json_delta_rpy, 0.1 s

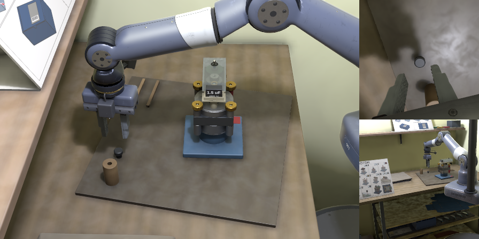R 675 -209 90, -1 0 -100, -88 48 0, 37. Camera 823 742 942, -23 -72 -65, -95 32 -2

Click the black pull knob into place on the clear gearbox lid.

{"arm": {"position": {"x": 0.2, "y": 0.0, "z": -8.2}}}
